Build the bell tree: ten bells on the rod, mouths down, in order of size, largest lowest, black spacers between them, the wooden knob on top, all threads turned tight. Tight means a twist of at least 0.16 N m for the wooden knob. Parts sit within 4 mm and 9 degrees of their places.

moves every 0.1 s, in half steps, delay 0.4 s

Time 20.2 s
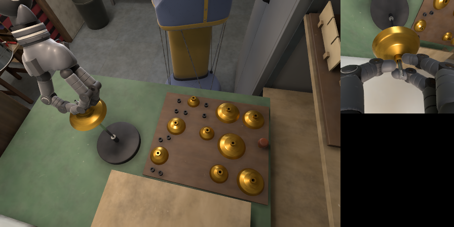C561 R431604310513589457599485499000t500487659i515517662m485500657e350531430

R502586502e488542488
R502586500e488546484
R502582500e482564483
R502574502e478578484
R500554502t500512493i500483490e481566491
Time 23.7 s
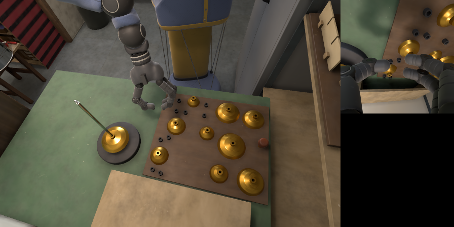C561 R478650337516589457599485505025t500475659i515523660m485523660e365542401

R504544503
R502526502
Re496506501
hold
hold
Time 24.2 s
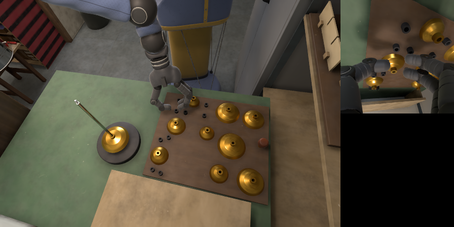C561 R489661341517589458599484506025t500475659i515523660m485523660e375546390

hold
hold
hold
hold
hold
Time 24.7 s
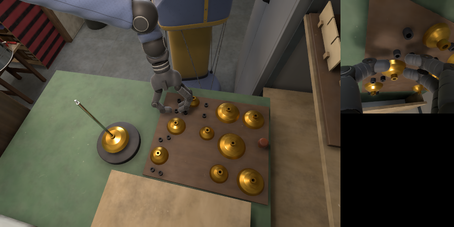C561 R489665341517589458598484506025t500475659i515523660m485523660e375547389

hold
R504504501
R506510501
R506512503
R504510503
R502508502
R502506502
hold
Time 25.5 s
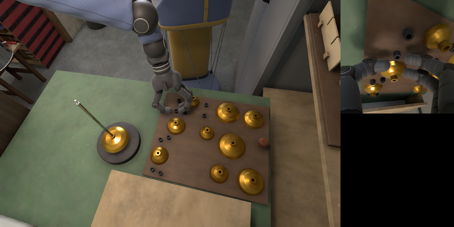C561 R489667341517589458598484506025t500475659i515523660m485523660e376548388

R502500502
Rt500504500i500496500m500496500
Rt500505500i500495500m500495500
Ri500495500m500495500
Rt500503500i500495500m500495500
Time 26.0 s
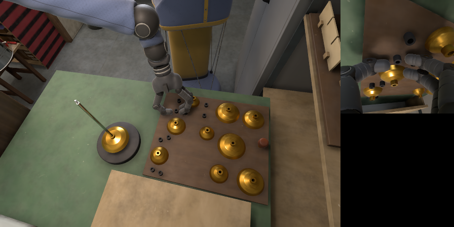C561 R490669341517589458598484506025t500475659i515523660m485523660e376550387

Rt500503500i500495500m500495500
Rt500503500i500495500m500495500
Rt500504500i500495500m500495500
Rt500504500i500495500m500495500
Rt500499500i500500499m500495500
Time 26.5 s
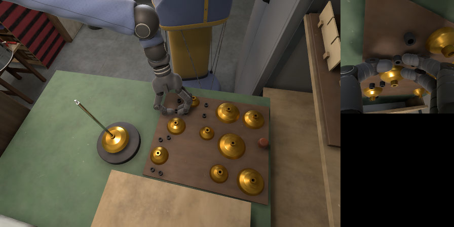C561 R490669341517589458598484506015t500480659i515518660m485517660e376550387

Rt500500499i500499499m500500499
Rt500502498i500497498m500500499
Rt500505497i500496498m500499498
R504494503
R504480503i500496498
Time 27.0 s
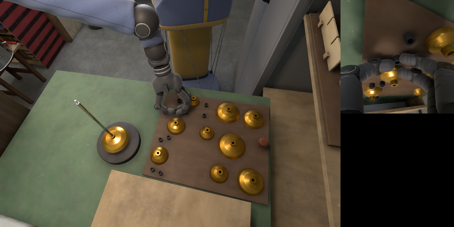C561 R490669341517589458598484506006t500483659i515513661m485510660e376550387

R502460502t500504498i500495498m500499500
R502434502e494464523
R502412502e491448533
R496400499500502500500e484450540
R486398496t500505498i500494498m500499500e477458545
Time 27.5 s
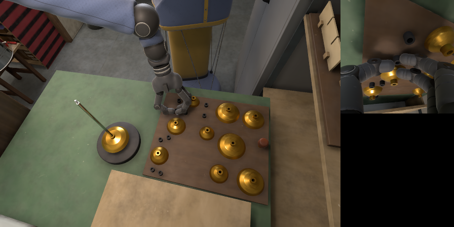C561 R490668341517589458598484506005t500484658i515514660m485509658e376549388

R476404488502502500500e472466548
R466406483e466474551
R455412477500502502500i500493497m500499500e460484552
R447418474500504502500e460490550
R444422469e460496548
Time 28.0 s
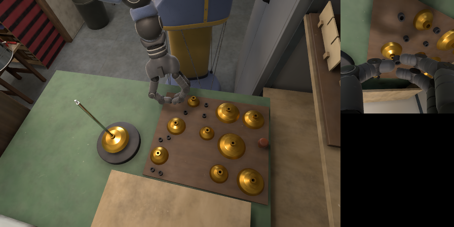C561 R488645340517589457598483505004t500484658i515514660m485508658e372536397

R442426469e465498545
R442424469500504500500e467496543
R442426471e472496540
R440424468500504502500
R440424468i500492496m500499500
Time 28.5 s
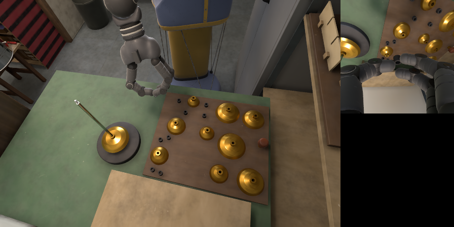C561 R475622333516589458599483503003t500485659i515514661m485507658e363531411

R442424469498504502500
R442426471e489488531
R440432470500504502500e498466538
R436440468e497472534
R434464466e489498519
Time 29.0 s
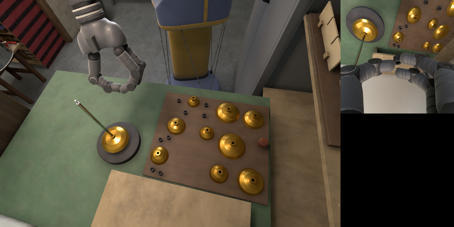C561 R457601324516589458599483501003t500485659i515514661m485506658e356529422

R436490466e484516510
R453510475
R476518488498502502500
R492512499
hold
